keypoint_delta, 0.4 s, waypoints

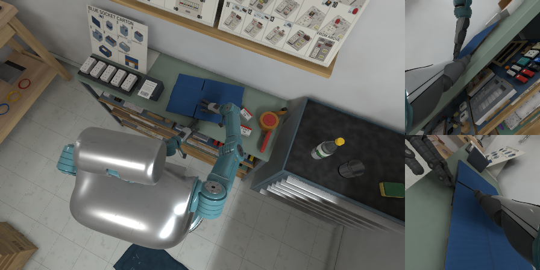R 51 1232 580, -4 100 5, -74 -6 68, 31, tips 56 104 74, 24 144 96, -5 156 98. L -93 1255 451, 15 96 25, -49 29 -82, 28, tips 55 -104 74, 27 -143 97, 8 -150 105. Base. Camera 2072, -1 94 34, 100 1 0

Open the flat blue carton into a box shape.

R497512497498497500520504477t500500500i505495505m511481519 L503508512494501491498501500i500500500m494493492 B500500500
